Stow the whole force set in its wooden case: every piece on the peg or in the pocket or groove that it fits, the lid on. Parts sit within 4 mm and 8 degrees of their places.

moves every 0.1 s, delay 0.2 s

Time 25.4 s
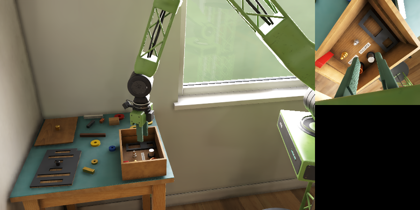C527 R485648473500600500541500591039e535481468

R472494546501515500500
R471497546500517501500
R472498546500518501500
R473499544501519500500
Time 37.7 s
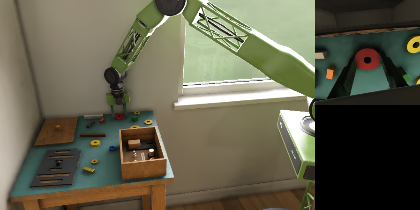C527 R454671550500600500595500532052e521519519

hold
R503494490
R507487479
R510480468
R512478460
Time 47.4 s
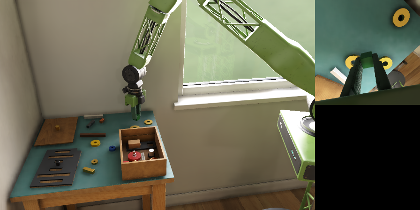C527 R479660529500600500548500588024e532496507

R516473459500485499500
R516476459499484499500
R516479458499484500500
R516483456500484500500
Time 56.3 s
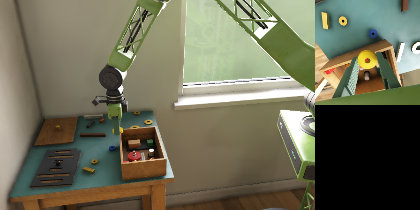C527 R467644470499600500497500600040e532484465

R523527487500502499500
R516532491500502499500
R508530496
R503523498499501500500
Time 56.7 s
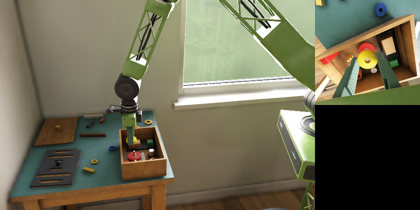C527 R478654464500600500501500600040e529487461

R501512499
hold
hold
hold
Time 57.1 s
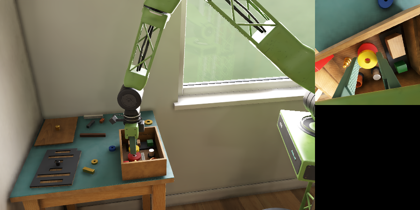C527 R479660463500600499502501600040e526491461

R500501501
R500503501
R500504500
R500505500
R500505500
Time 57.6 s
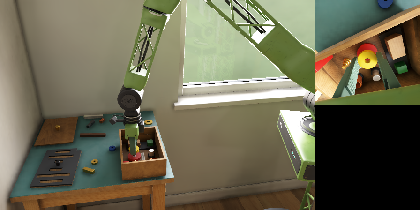C527 R479661464500600499502501600040e525492461

R500505500
R500505500
R500505500
R500506500
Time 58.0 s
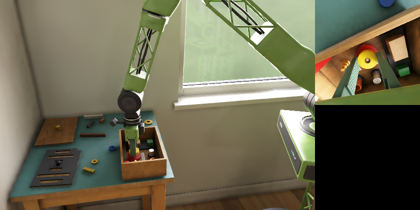C527 R479664463500600499502501600040e524494462

R500506500
R500506500
R500505500
R500504500
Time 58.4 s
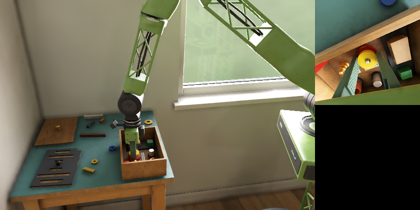C527 R479666464500600499502501600040e522496462

hold
hold
R500500500
hold
hold
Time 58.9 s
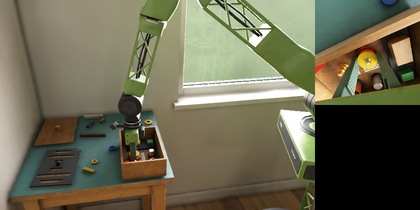C527 R479667464500600500502500600040e522496462

hold
R500500500500500500510
R500500500500500500508
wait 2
R500496500
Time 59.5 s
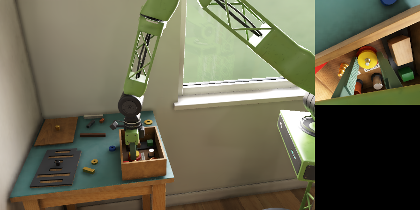C527 R479667464500600500502500600049e522496462

R500487500
R500476500
R497466502501502500500
R492461505501505500500
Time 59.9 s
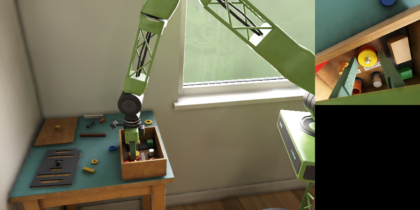C527 R479663464500600499502500600048e525492461

R486463509500507500500
R479469514500508500492
R473478518500509500500
R469488519500510500500
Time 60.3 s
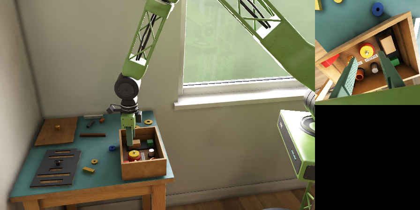C527 R474647467500600500510500599048e533483463

R467499520500511500500
R469509520500511500500
R474518517500509500500
R481525511500507501500
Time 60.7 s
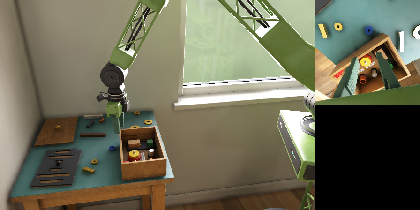C527 R461643476500600500526500597040e529488469

R490532506500505501500
R496532503500503500500
R499528501
R501518500
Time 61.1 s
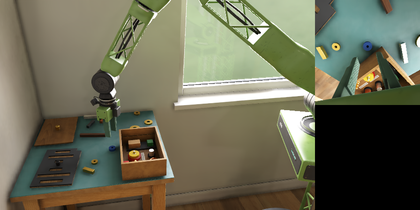C527 R454655480500600500535500593040e520499472

R500507500
hold
hold
hold
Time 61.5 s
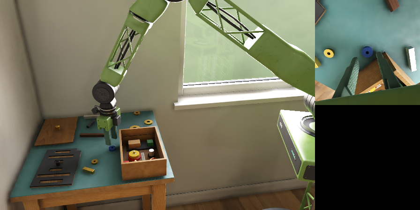C527 R454661480500600500536500593040e518502472

R500511500
R500520500
R500522500
R500516500
